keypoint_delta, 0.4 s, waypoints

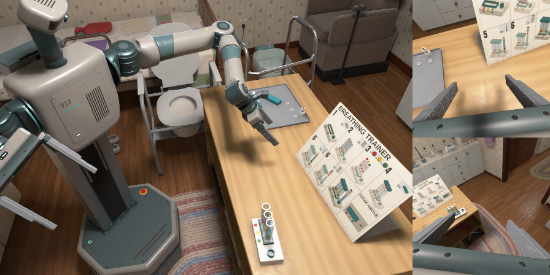R -328 529 378, 75 62 -24, -49 28 -82, 128. L 215 885 917, 58 82 2, 4 0 -100, 118. Base. Camera 1780, -5 70 71, 100 7 0

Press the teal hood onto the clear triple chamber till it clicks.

R500500500 L531524646533500551449499534 B500500500
